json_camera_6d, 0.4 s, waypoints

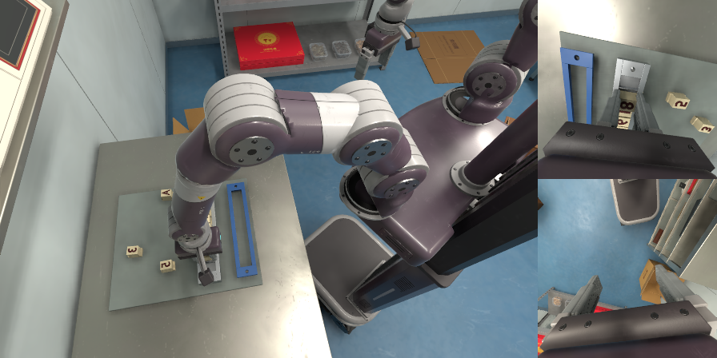R 293 -317 859, -1 51 86, -76 55 -33, 94. L -156 190 750, -1 51 86, -99 14 -10, 27. Base. Camera 806, 1 -51 -86
{"right": {"position": [0.293, -0.317, 0.859], "rotation": [0.645, 0.664, -0.380, -0.764, 0.551, -0.334], "gripper": 0.094}, "left": {"position": [-0.156, 0.190, 0.750], "rotation": [0.169, 0.851, -0.497, -0.986, 0.138, -0.098], "gripper": 0.027}, "base": [0.000, 0.000, 0.000]}

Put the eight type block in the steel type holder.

{"right": {"position": [0.293, -0.317, 0.859], "rotation": [0.645, 0.663, -0.380, -0.764, 0.551, -0.335], "gripper": 0.094}, "left": {"position": [-0.156, 0.198, 0.762], "rotation": [0.169, 0.851, -0.497, -0.985, 0.138, -0.100], "gripper": 0.000}, "base": [0.000, 0.000, 0.000]}
